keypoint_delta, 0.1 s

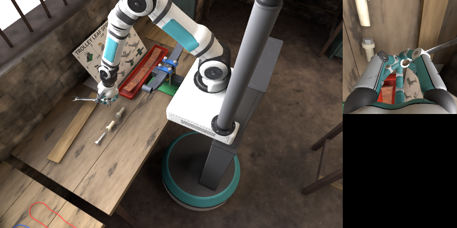R -342 1007 718, -25 97 0, -25 -6 97, 17, tips 0 -9 142, 15 -10 144, 14 25 147, -8 9 143, -7 -2 142. Base. Camera 1923, 0 85 53, 100 0 0

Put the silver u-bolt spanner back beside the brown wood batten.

R494510494490497522503499493t500508495i488517490m486474484r512486488l516504489 B500500500
